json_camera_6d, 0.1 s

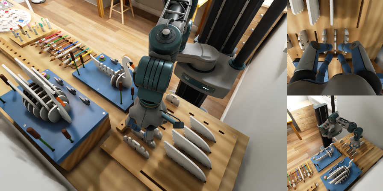R 6 111 558, -7 60 80, -99 8 -14, 30, tips 0 -24 157, 25 0 158, 0 25 158, -24 0 157. Base. Camera 1491, 7 -60 -80
{"arm": {"position": [0.006, 0.111, 0.558], "rotation": [0.152, 0.795, -0.587, -0.986, 0.081, -0.145], "gripper": 0.030, "thumb": [0.000, -0.024, 0.157], "index": [0.025, 0.000, 0.158], "middle": [0.000, 0.025, 0.158], "ring": [-0.024, 0.000, 0.157]}, "base": [0.000, 0.000, 0.000]}

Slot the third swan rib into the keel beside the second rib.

{"arm": {"position": [0.005, 0.113, 0.561], "rotation": [0.154, 0.794, -0.588, -0.986, 0.083, -0.146], "gripper": 0.030, "thumb": [0.000, -0.025, 0.157], "index": [0.025, 0.000, 0.158], "middle": [0.000, 0.025, 0.157], "ring": [-0.025, 0.000, 0.157]}, "base": [0.000, 0.000, 0.000]}
